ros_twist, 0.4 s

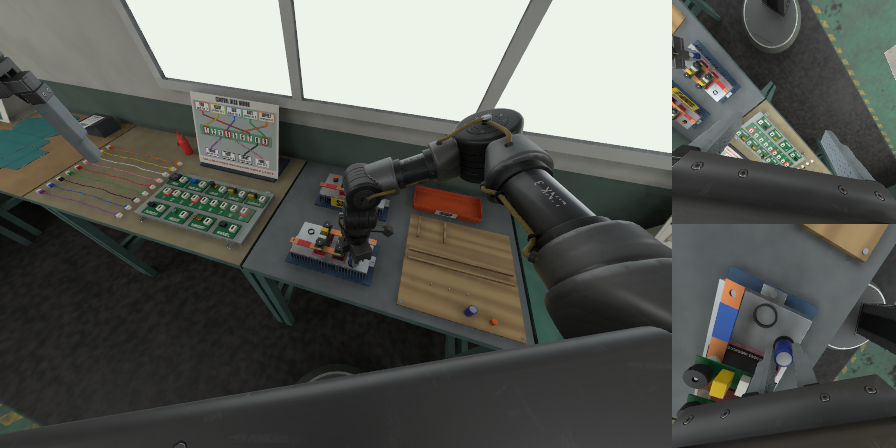R 463 -112 910, 0 0 -100, -98 -21 0, 23. L 400 320 1362, 0 0 -100, -22 98 0, 110. Base. Camera 125 -10 1533, 61 -8 -79, -14 -99 0

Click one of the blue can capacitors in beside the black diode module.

right_twist: {linear: {x: 0.000, y: 0.000, z: 0.000}, angular: {x: 0.00, y: 0.00, z: 0.00}}
right_gripper: {position: 0.033}
left_twist: {linear: {x: 0.000, y: 0.000, z: 0.000}, angular: {x: 0.00, y: 0.00, z: 0.00}}
left_gripper: {position: 0.110}
cmd_vel: {linear: {x: 0.000, y: 0.000}, angular: {z: 0.000}}
